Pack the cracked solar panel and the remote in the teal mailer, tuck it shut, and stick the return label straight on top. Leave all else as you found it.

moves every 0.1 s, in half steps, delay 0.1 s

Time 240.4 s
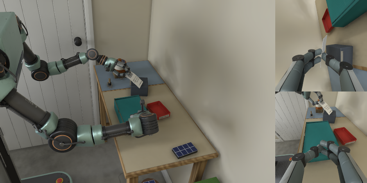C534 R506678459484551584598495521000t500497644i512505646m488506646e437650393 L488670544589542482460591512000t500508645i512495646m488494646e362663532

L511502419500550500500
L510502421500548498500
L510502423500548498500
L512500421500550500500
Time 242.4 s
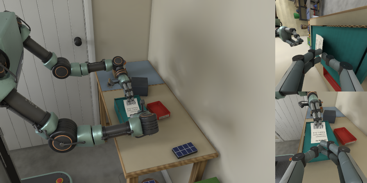C534 R506678460484551585598495521000t500497644i512505646m488506646e437650393 L494685499535553423484585550000t500508645i512495646m488494646e397651520

R480508552502498500500
R477510565
R479516565 Lm500506497
R480520554t500501500
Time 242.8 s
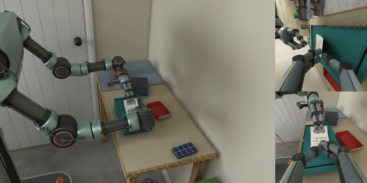C534 R502680472483550585597495522000t500497644i512505646m488506646e435651400 L494685499535553423483585550000t500508645i512495646m488494646e397651520

R484524537
R488528526
R491526515502500500500
R495522505
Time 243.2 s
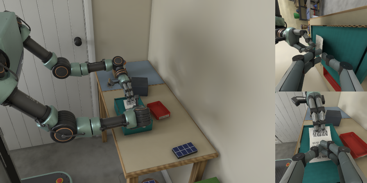C534 R500686480483550585597495522000t500497644i512505646m488506646e433652406 L494684499535553423484585550000t500508645i512495646m488494645e397651520

R499514502
R498510500
hold
R496510499
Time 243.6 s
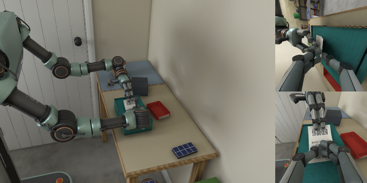C534 R500688480484549586597494522000t500497644i512505646m488504645e433651407 L494684499535553423484585550000t500508645i512495646m488494645e397651520

hold
hold
L500498500502500501500t500495498i500504499m500503499
L499498502507500502500t500499500i500501500m500501500
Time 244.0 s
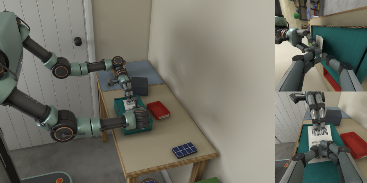C534 R500688480484549586597494522000t500497644i512505646m488504645e433652406 L494684499535553423483585550000t500508645i512495646m488494645e397651520

R498512499t500500499m500501501 L500498500509498502500t500501500i500499500m500499500
R498514499 L500498500509498504500t500502500i500498500m500498500
L500498500511500503500t500504500i500496500m500496500
R495516497 L500498500511500503500t500505500i500494500m500495500
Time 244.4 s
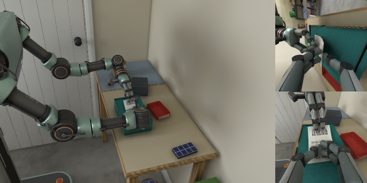C534 R500688480484549586597494522000t500497644i512505646m488504645e434651407 L494684499534559427481581556000t500510645i512494646m488493645e398651519

R495518497 L500498500512500505500t500510500i500490500m500491501
L500496500512500505500t500510500i500491500m500492501
R495520497 L499496502511500503500t500508500
L497498505513500503500t500505499
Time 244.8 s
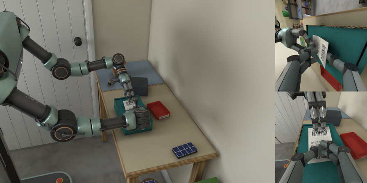C534 R500688480484549586597493522000t500496644i512505646m488504645e434651407 L494684499532566432479575562019t500521646i512484646m488484646e399651517

R495522497 L497498511514500505500
L493498520514500507500t500501499m500499500
Rt500501500i500499500 L490494533514500505500
R495522495494500501500t500501500m500502501 L488492544514500505500t500499500
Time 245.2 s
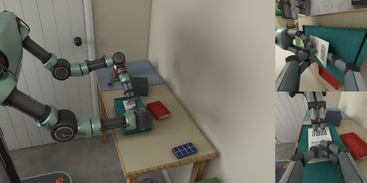C534 R500688481484548586597493522000t500496644i512505646m488504645e434651407 L493684500530573438476568569023t500522645i512482646m488483646e400650515

R496522493t500501500m500502501 L487486555
Rt500500499 L485482557506498501500
Rt500500499 L489484540t500498500
Rt500499500 L495492522
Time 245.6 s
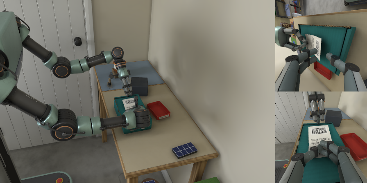C534 R499688482484549586597493522000t500496643i512505646m488504645e434651407 L490682510530576443475564573022t500522645i512482646m488482646e399650519

Rt500500501 L498496511
L500498500t500499500
Rt500501500
hold
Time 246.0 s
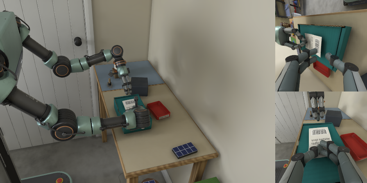C534 R499688482484549586597493522000t500496644i512505646m488504645e434651407 L490681513529576443475564573020t500519645i512482646m488482646e399650522

hold
hold
L503500497
L503502497
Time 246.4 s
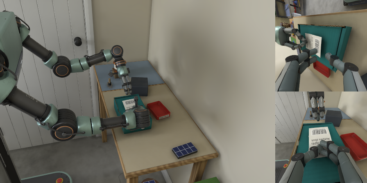C534 R499688482484549586597493522000t500496644i512505646m488504645e434651407 L490681512529576443475564573020t500519645i512482646m488482646e399650522

hold
hold
hold
L500506502t500495500i500505500m500505500
R497518488 L501512504
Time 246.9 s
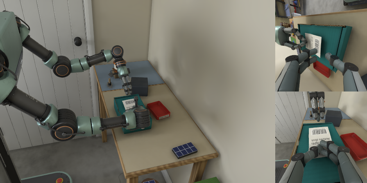C534 R499688482484549586597493522000t500496644i512505646m488504645e434651407 L490681512529576443475564573020t500519645i512482646m488482646e399650521

R497516488 L499520506500502500500t500495500m500505500
R498512490 L498526509t500495500i500505500m500505500
R497510488 L498530509t500495500i500505500m500505500
R497508488 L498530507t500495500i500505500m500505500
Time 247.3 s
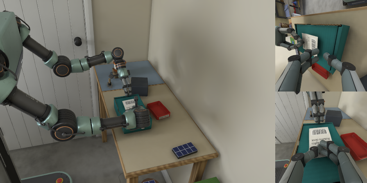C534 R499688481484549586597493522000t500496644i512505646m488505645e434651407 L490685514529576442476564573009t500513645i512487647m488488647e398650523

R495508495 L499526502t500495500i500505500m500505500
R493508504 L498522499t500497501i500505500m500505500
R487508522m500499500 L497518497499500502500t500502501i500502499m500502499
R483508539 L497512495499500502500t500500501i500505498m500505498
